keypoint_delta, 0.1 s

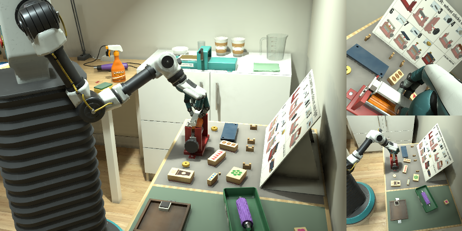R 62 591 1298, 0 100 0, 97 0 -25, 15, tips 15 32 124, 24 62 125, 6 62 125, -10 43 56, -22 42 51. Base. Camera 728, -2 42 91, 100 4 0

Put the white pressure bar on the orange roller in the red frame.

R500501500515500496486500504t501513496i499495498m500493497r500500500l500500500 B500500500
